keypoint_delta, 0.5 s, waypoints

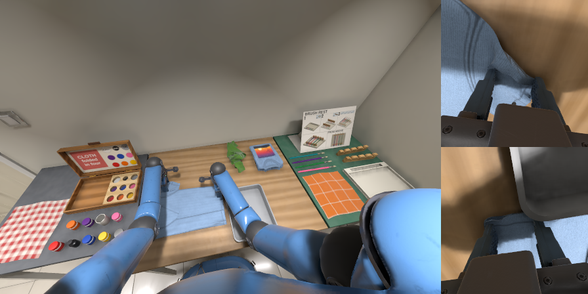R -13 824 400, 0 100 -1, 19 0 -98, 52. L -334 825 435, 0 100 -1, -19 1 98, 52. Base. Camera 845, 0 74 68, 100 0 0

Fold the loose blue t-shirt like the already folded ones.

R500505498 L501506498501499502500500501 B500500500
